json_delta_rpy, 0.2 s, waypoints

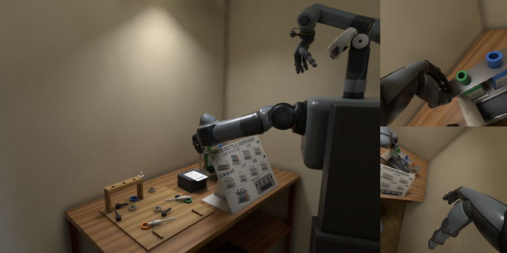R 386 117 641, -7 -39 -92, 89 39 -23, 96, tips 17 -13 122, 29 106 123, 6 107 125, -18 107 121. L 484 650 166, -1 1 -100, -73 -69 0, 27, tips 18 -24 124, 26 -70 125, 6 -66 124, -14 -43 56. Base. Camera -967 266 653, 93 29 -23, 29 -96 -1

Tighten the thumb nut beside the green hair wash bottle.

{"right": {"position": {"x": 0.4, "y": 0.2, "z": -0.1}, "thumb": {"thumb_x": 0.0, "thumb_y": 0.1, "thumb_z": 0.0}, "index": {"index_x": 0.0, "index_y": -0.1, "index_z": 0.0}, "middle": {"middle_x": 0.0, "middle_y": -0.1, "middle_z": 0.0}, "ring": {"ring_x": 0.0, "ring_y": -0.1, "ring_z": 0.0}}, "left": {"position": {"x": 1.3, "y": 0.1, "z": 0.6}, "rotation": {"roll": 0.4, "pitch": -0.2, "yaw": 22.8}, "grip": 0.36, "thumb": {"thumb_x": -0.9, "thumb_y": 3.8, "thumb_z": 0.0}, "index": {"index_x": -0.1, "index_y": -2.3, "index_z": -1.0}, "middle": {"middle_x": 0.0, "middle_y": -5.7, "middle_z": 0.0}, "ring": {"ring_x": 0.0, "ring_y": 2.6, "ring_z": 6.8}}}
